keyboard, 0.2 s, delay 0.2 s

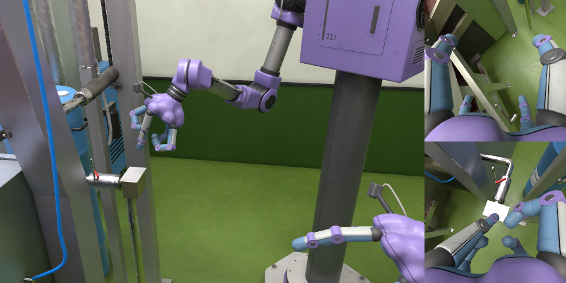R -223 499 987, -58 78 -23, 43 53 73, 15, tips 0 0 179, 34 0 132, 0 35 132, -34 0 132. L 228 516 465, -73 68 11, 14 -1 99, 195, tips 0 110 179, 110 0 179, 0 -110 179, -110 0 179. Camera 1413, 0 44 90, 100 0 0

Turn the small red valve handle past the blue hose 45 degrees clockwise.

R> r1 s1
